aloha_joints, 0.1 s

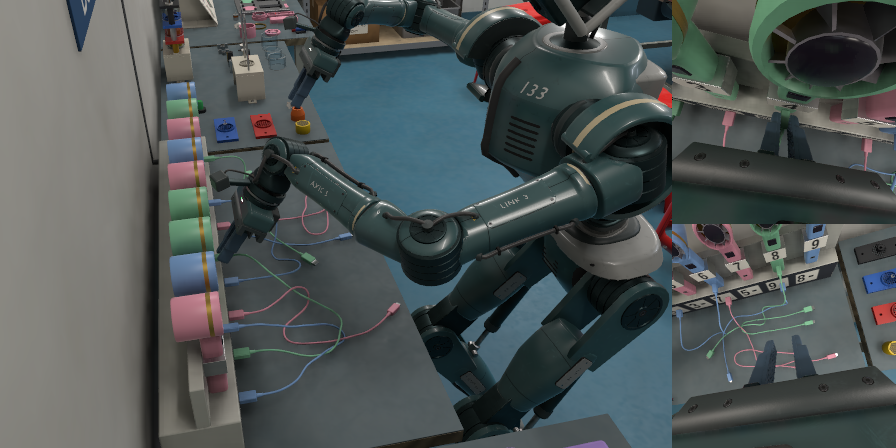R joints 65 83 -49 126 76 -82 42, 436 -349 220, 52 0 -86, 0 -100 0, 23. L joints 75 8 -76 72 42 -80 63, 625 1 103, 56 0 -83, 0 -100 0, 11. Torso joints 315. Base. Camera 627 926 791, -17 -80 -57, -98 22 -1
[1.301, 0.143, -1.335, 1.264, 0.736, -1.389, 1.093, 0.10, 1.133, 1.442, -0.852, 2.207, 1.331, -1.428, 0.737, 0.21, 0.315, 0.000, 0.000, 0.000]

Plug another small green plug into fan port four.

[1.297, 0.154, -1.336, 1.293, 0.727, -1.396, 1.109, 0.00, 1.133, 1.445, -0.851, 2.210, 1.332, -1.428, 0.739, 0.21, 0.315, 0.000, 0.000, 0.000]
